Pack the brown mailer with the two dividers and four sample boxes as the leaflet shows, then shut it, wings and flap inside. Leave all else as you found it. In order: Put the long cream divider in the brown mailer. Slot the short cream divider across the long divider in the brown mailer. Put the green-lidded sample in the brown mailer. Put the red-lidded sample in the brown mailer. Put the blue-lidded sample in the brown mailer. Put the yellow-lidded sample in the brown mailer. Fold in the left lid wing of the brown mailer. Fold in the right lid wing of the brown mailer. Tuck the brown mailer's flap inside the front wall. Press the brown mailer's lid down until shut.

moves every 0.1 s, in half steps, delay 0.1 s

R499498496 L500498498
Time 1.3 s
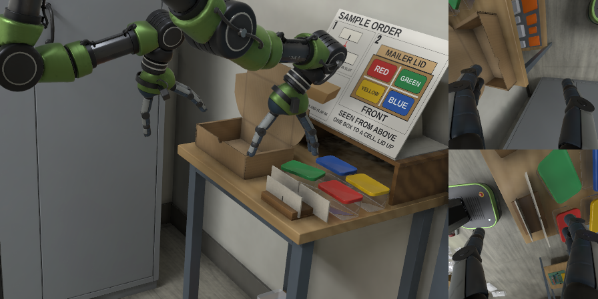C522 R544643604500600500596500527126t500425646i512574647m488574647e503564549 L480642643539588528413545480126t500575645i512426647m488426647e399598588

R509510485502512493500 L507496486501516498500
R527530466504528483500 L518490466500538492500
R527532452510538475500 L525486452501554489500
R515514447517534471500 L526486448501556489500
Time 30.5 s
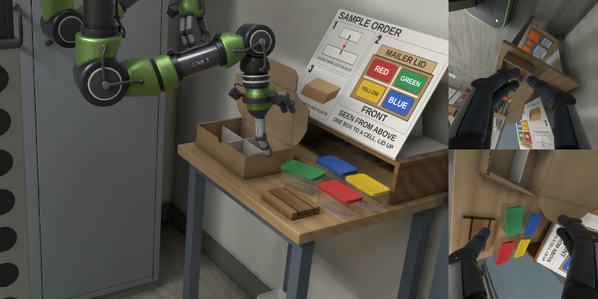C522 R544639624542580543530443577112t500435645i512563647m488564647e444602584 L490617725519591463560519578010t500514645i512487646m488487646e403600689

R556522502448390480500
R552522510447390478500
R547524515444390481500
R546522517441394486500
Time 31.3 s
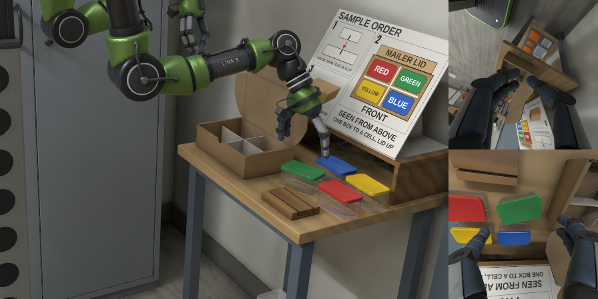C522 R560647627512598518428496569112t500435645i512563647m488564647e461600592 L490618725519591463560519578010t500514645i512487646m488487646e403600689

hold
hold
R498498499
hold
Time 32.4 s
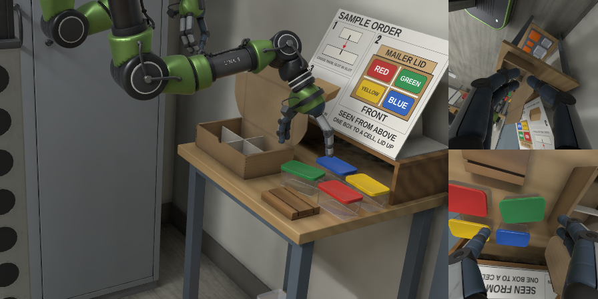C522 R561648627511598513423500564112t500435645i512563647m488564647e463600593 L490617725519591463560519578010t500514645i512487646m488487646e403600689

R498562499500502500500
R498558499
R498550499
R498536500
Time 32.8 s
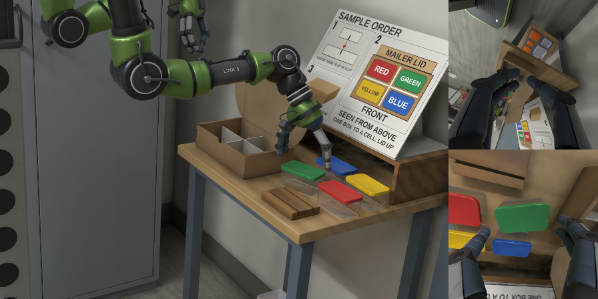C522 R560657627511599513424500565111t500435645i512563647m488563647e463600593 L490617725519591463560519578010t500514645i512487646m488487646e403600689

R498528500
R498516500
hold
hold
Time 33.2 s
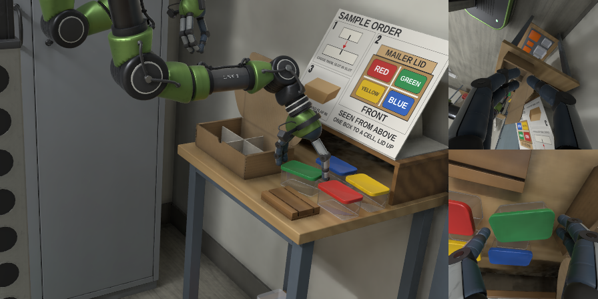C522 R560663627511599513424500565111t500435645i512563647m488563647e463600593 L490617725519591463560519578010t500514645i512487646m488487646e403600689

hold
Rt500505500i500497500m500497500
Rt500513500i500489500m500489500
Ri500489500m500489500
Rt500511500i500489500m500489500
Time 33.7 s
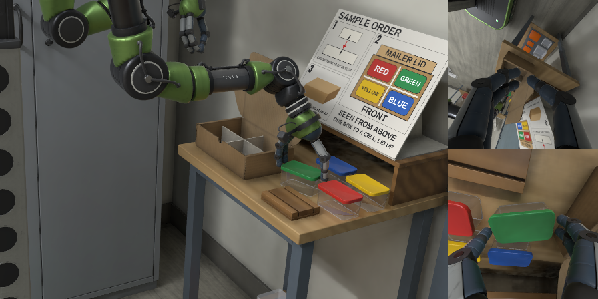C522 R560663627511598513424500565102t500440645i512560647m488559647e463600593 L490617725519591463560519578010t500514645i512487646m488487646e403600689

Rt500503501i500499500m500499500
Rt500508502i500497501m500497501
Rt500513501i500493501m500493501
Rt500513501i500491501m500491501
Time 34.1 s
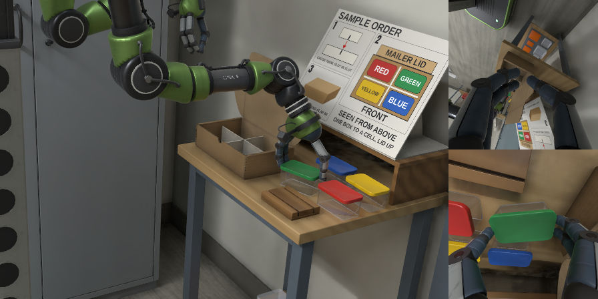C522 R560663627511598513424500565098t500443646i512558647m488558647e463600593 L490617725519591463560519578010t500514645i512487646m488487646e403600689

Ri500489501m500489501
hold
R498496499
R498484499
R498466499
R500436498
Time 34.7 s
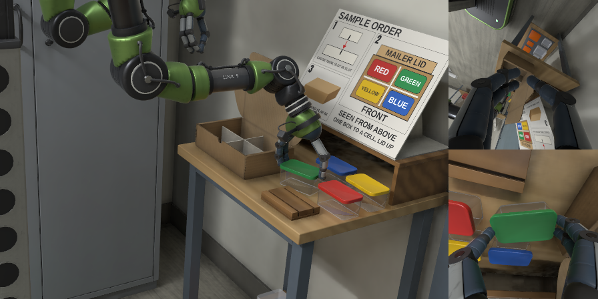C522 R560662627511598513424500565097t500444646i512558647m488558647e463600593 L490617725519591463560519578010t500514645i512487646m488487646e403600689

R496408501500502500500
R483400504500510500500
R466410513500518500500
R446440532500526500500
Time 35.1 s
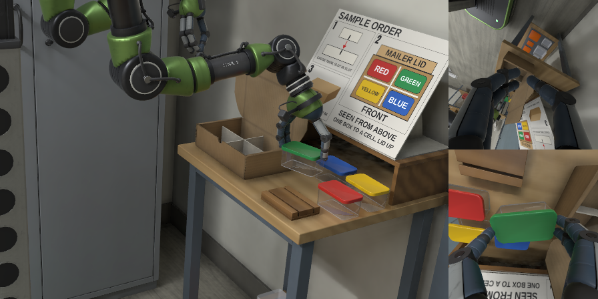C522 R559648627512598513426500567097t500444646i512558647m488558647e462600593 L490617725519591463560519578010t500514645i512487646m488487646e403600689

R436470556500530500500
R432492583500528500500
R435502603500524502500
R440504614500520502500
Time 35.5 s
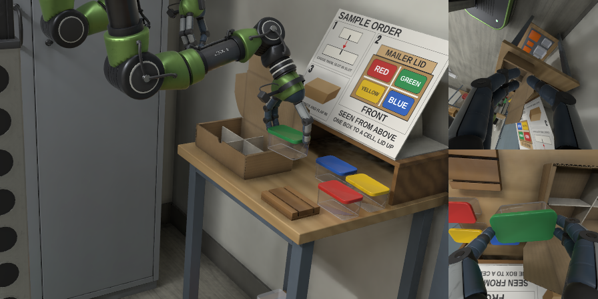C522 R549643637514598511437501578097t500444646i512558647m488558647e460600594 L490617725519591463560519578010t500514645i512487646m488487646e403600689

R443504616500518502500
R448504604500514500500
R456502587500512500500
R471500557
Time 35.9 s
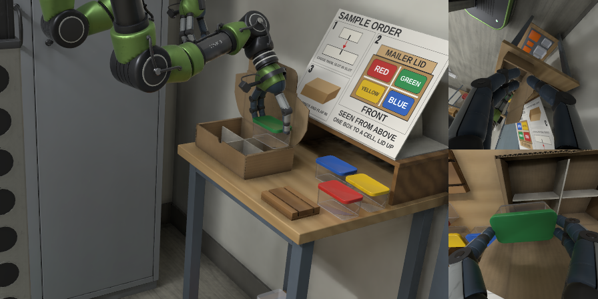C522 R541644655515598509445501583097t500444646i512558647m488558647e463599602 L490618725519591463560519578010t500514645i512487646m488487646e403600689

hold
R494498510
hold
hold
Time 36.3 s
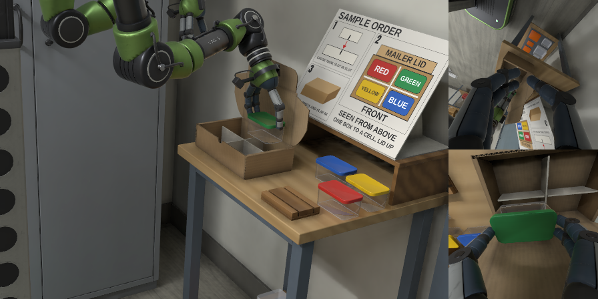C522 R538644661515598509447501585097t500444646i512558647m488558647e464598605 L490617725519591463560519578010t500514645i512487646m488487646e403600689

hold
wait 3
R502508500495500497500
R506518500492500494500
R509534502488500493500
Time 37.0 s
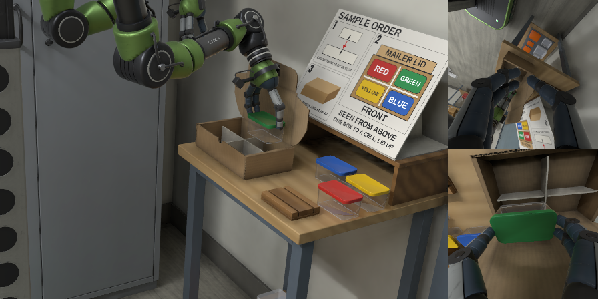C522 R538644661515598509447501585097t500444646i512558647m488558647e464598606 L490617725519591463560519578010t500514645i512487646m488487646e403600689

R509544502490500494500
R506552500493500496500
R502552500
R500544498
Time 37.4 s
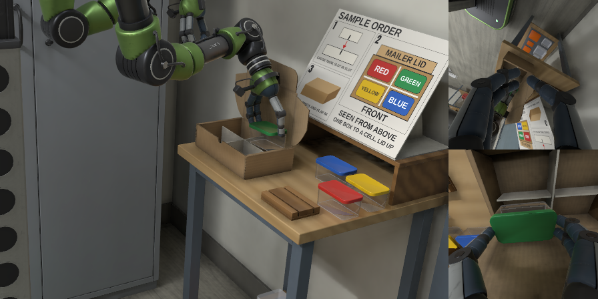C522 R540651661518598503447508584097t500444646i512558647m488558647e465597608 L490617725519591463560519578010t500514645i512487646m488487646e403600689

R498532499
R498518499
hold
hold
